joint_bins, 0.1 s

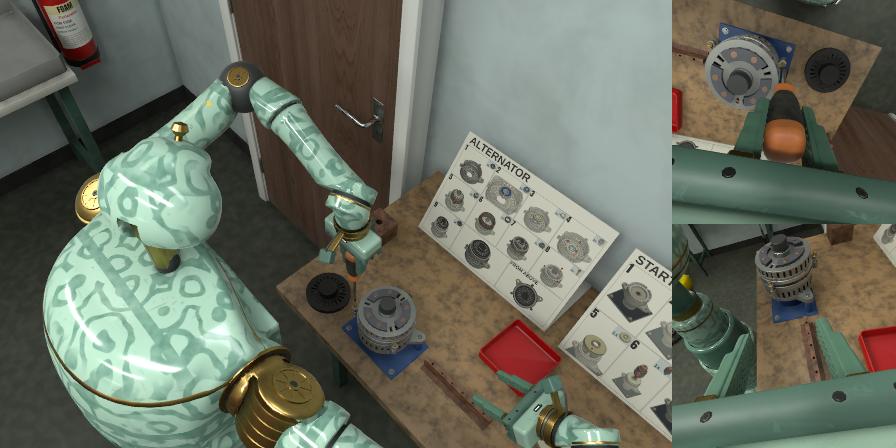R joints 60 74 -80 75 -58 95 -139, 395 -376 223, -2 88 -48, 100 2 -1, 60. L joints 112 6 -109 103 -99 84 -110, 361 -29 291, 3 1 -100, -4 100 0, 29. Torso joints 462. Base. Camera -71 -521 1283, 38 47 -80, 76 -65 -3

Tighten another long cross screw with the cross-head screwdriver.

128 128 128 128 128 128 128 139 128 129 129 123 128 132 162 0 128 128 128 128
